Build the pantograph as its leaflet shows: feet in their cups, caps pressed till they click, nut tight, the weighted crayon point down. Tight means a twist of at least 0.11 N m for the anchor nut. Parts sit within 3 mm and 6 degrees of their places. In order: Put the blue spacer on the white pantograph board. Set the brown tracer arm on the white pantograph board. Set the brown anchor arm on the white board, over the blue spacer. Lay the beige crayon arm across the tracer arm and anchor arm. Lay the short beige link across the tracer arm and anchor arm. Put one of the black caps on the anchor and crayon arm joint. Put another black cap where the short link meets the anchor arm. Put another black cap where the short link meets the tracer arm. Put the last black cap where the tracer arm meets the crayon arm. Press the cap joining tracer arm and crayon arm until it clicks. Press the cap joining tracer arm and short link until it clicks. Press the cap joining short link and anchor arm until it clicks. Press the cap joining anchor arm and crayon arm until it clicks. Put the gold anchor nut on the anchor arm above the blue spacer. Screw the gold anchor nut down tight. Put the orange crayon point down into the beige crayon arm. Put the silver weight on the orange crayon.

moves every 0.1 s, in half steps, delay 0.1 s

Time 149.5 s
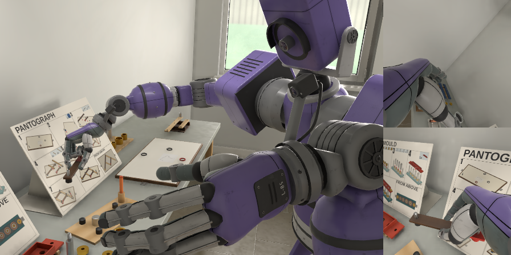C518 R418615499497584446400500505007t515531624i515562625m506544564r490538559e515569547 L488547328408528529531502595096t515512623i521394624m504394625r487393622e566605335

R542500558500538500500
R543498562500538500500
R545500561500540500500
R542500558500538500500
R542502558500538500500
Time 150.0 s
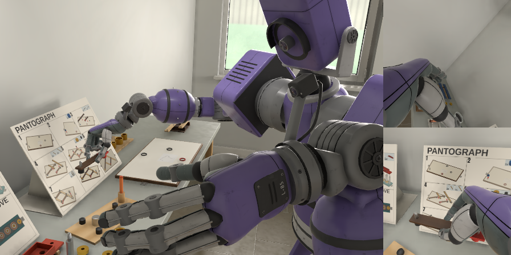C518 R429615515479584450408500539007t515531624i515562625m506544564r490538559e534582549 L488546328408528529531502595096t515512623i521394624m504394625r487393622e566605335

R544504557500538500500
R544506557499540498500
R541506556499538498500
R541504556500538500500e548520486
R541506556502538499500e544518486
